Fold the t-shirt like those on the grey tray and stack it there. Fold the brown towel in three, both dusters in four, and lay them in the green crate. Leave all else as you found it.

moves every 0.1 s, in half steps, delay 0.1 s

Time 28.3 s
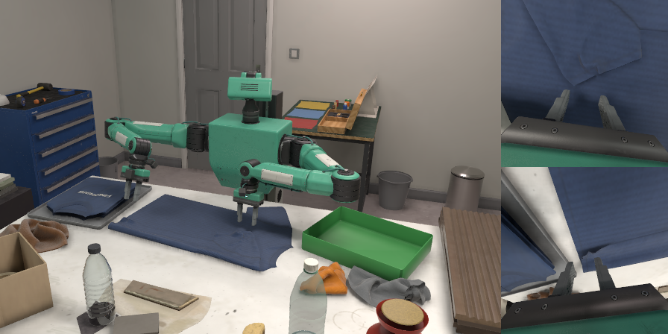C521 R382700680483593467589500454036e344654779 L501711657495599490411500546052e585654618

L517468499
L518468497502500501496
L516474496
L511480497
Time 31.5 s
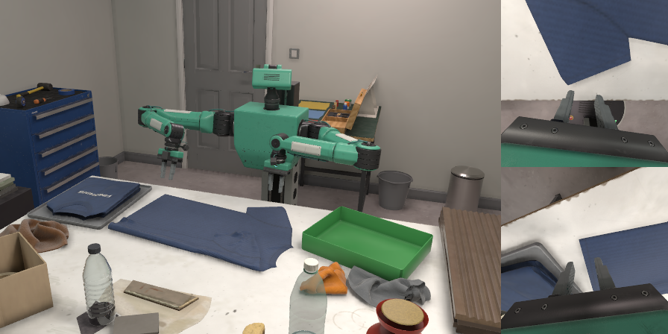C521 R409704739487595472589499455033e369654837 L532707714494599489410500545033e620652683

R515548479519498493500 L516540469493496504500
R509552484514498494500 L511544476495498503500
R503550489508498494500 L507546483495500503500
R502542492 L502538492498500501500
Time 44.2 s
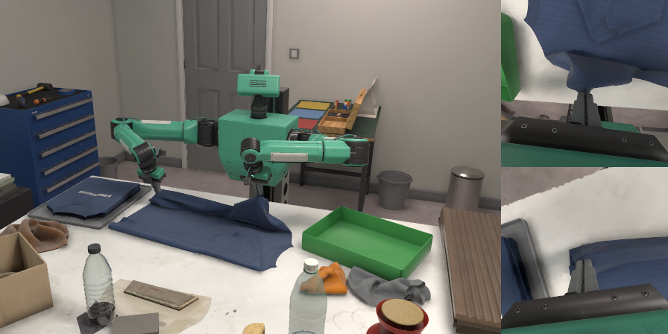C521 R403706712518592536590500457002e352654777 L510684655519590540410500543003e594633643

R497510491509500497500 L484532468507500496500e468514488
R495510488507500496500 L485532466507500496500
R495510490507500496500 L485532466507500496500
R495510490509500497500 L485532466509500497500
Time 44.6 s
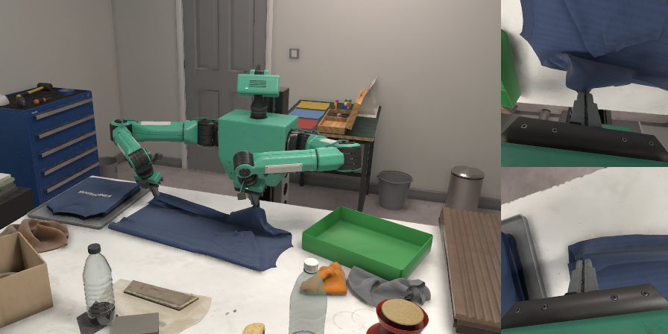C521 R402708709520589541590500457002e353655772 L507691649522587545410500543003e587637640

R495512488509500497500 L483536466509500497500
R494512486509500497500 L485538466507500498500
R494512486507500496500 L485538466505500497500
R494512486507500496500 L486538464507500496500
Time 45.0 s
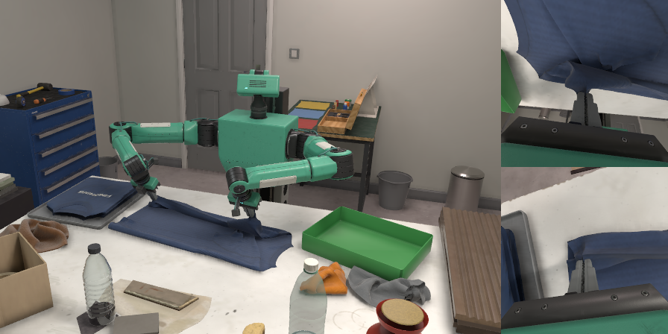C521 R400711706523585547590500457002e353657767 L503699641524583551410500543003e580643638

R494512486509500497500 L485538466507500496500
R494512484509500497500 L483538466507500498500e454526493
R494510486507500496500 L483536466507500498500e453520496
R496510486507500496500e507504471 L485534466506500495500
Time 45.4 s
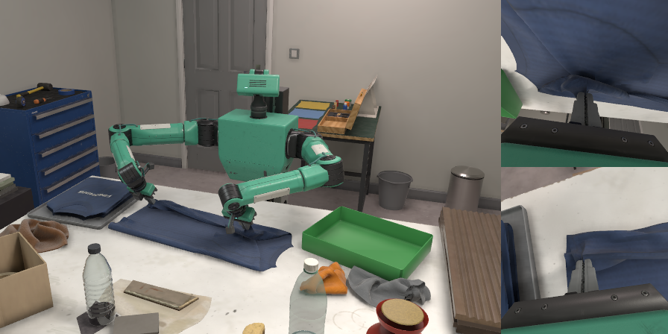C521 R398714702526581553590500457002e354659762 L499708633526579556410499543003e570649636

R495508488509500497500 L486528469506500495500
R495504488507500498500 L486524471505500497500
R497506491507500498500 L489522474505500497500
R497504491505500497500e506496473 L490516478504502499500
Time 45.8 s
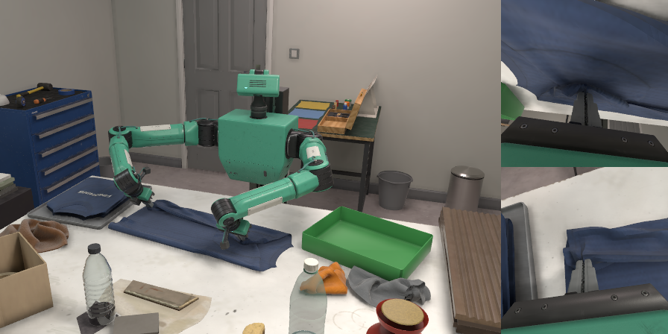C521 R397716699528576558590500456002e355659757 L496714626528575560410500543003e561653636

R498502493505500497500e504490478 L494512486
R499500496e505492483 L497506491501500498500
L499502496
L501500498500500500500
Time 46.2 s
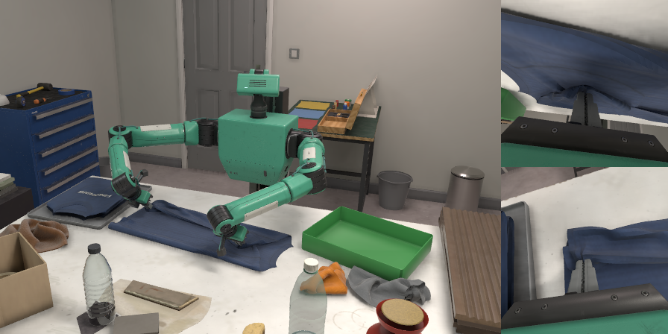C521 R396717698529575560590500456002e356657754 L494716623529574561410500543003e557655636

R502498501 L502500501
hold
hold
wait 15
R499498496 L502498501500500500511
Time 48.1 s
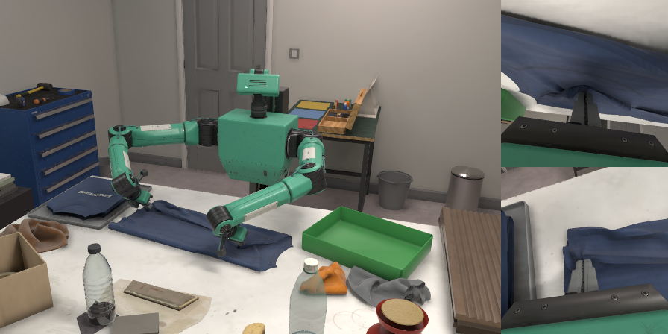C521 R396717698529575560590500456002e356657754 L494716623529574561410500543003e557655636

R496498493500500500514 L502498501500500500525
R491498495
R487498500500500500530 L501498498500500500514
R485498502 L499498496
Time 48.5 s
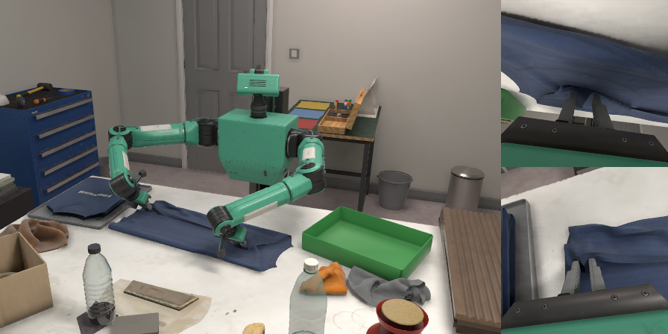C521 R394717697529575560590500456033e356657754 L494716622529574561410500543042e556655637

R484498499 L498498493
R490498493498500501500 L497498491498500501500
R493498488495500503503 L495498488497500503505
R493496483494498505500 L494496484494500505500
